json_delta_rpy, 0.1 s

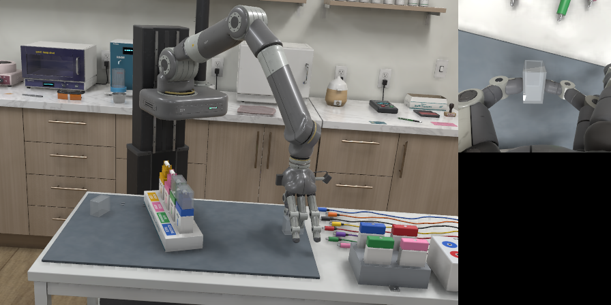R 698 75 44, 4 -1 -100, 93 -36 4, 27, tips 0 -28 157, 30 115 164, 0 23 159, -30 116 164. Base. Camera 1775 -869 697, -80 52 -30, 53 85 6

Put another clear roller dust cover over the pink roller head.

{"arm": {"position": {"x": -4.4, "y": -5.5, "z": 10.4}, "rotation": {"roll": 0.0, "pitch": 0.0, "yaw": 2.0}, "grip": 0.08, "index": {"index_x": 0.0, "index_y": -2.4, "index_z": 1.3}, "ring": {"ring_x": 0.0, "ring_y": -2.2, "ring_z": 1.2}}}
